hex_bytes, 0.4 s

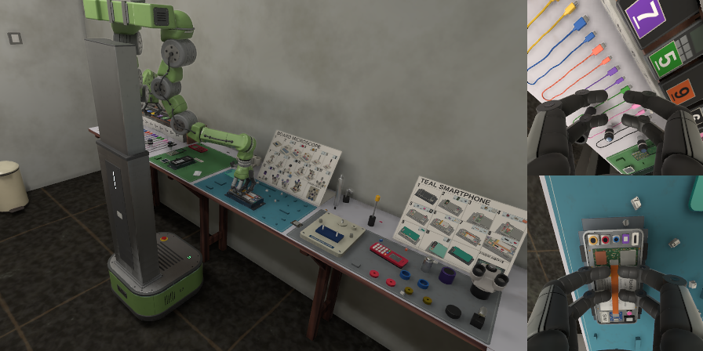R -42 776 1353, 0 100 0, 65 0 76, 8, tips 19 -13 131, 18 11 131, -18 12 131, -18 -13 131. L -689 664 2108, 0 100 0, 97 0 25, 19, tips 19 17 131, 18 -17 131, -18 -17 131, -18 17 131. Base. Camera 807, 3 45 89, 100 -7 0

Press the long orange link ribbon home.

7D68027E2800800800E908008057FF8007F38008008008008008087FF800800800800800800DB1800800800800800800800800800800800800800800800
